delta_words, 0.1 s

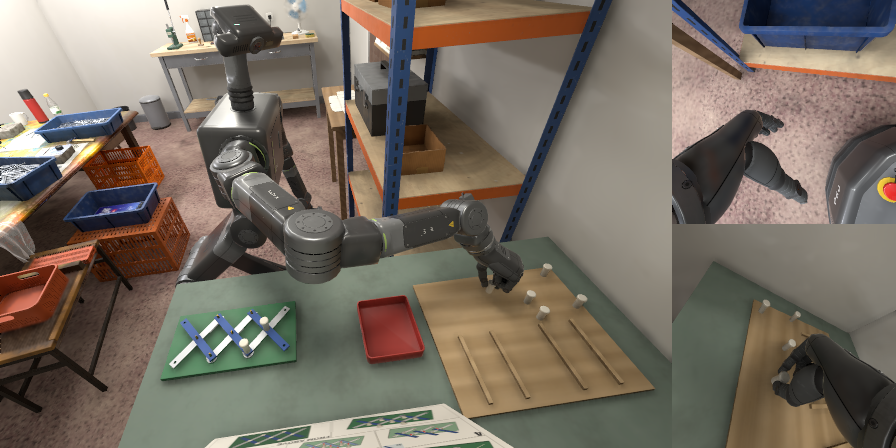R 328 582 447, 0 100 0, 96 0 -27, 3, tips 15 33 124, 16 58 126, 7 43 69, -10 41 61, -21 40 55. L -202 1125 1241, -25 84 -48, -55 -54 -64, 96, tips 15 12 123, 21 -106 124, 4 -106 125, -13 -107 122, -28 -104 102. Base. Camera 1472, -4 65 76, 100 6 0

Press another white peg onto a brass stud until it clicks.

R left 1 up 24 ccw 1 close 3t500503499i500497499m500500500r500500500l500500500 L tipaway 0 B500500500
